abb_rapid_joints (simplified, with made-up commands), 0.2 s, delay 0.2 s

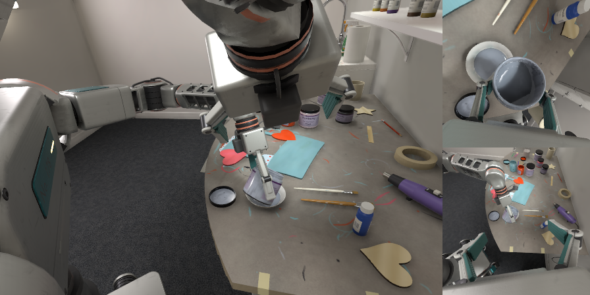R joints -3 127 45 129 -68 52 -16, 480 -167 388, 47 49 -73, 84 -51 20, 144. L joints 90 22 -81 89 -114 88 23, 590 -3 85, 0 -40 -92, -29 -88 38, 88. Torso joints 213. Camera 272 -412 546, 37 77 -52, 87 -48 -9
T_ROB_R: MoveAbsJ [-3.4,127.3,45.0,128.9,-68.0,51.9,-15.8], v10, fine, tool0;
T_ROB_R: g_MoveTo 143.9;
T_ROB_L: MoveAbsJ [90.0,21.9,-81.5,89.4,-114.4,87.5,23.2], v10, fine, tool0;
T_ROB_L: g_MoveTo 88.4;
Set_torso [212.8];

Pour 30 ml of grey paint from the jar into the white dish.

T_ROB_R: g_MoveTo 144.0;
T_ROB_L: MoveAbsJ [90.8,17.4,-85.6,96.7,-131.8,78.8,33.8], v150, fine, tool0;
T_ROB_L: g_MoveTo 84.8;
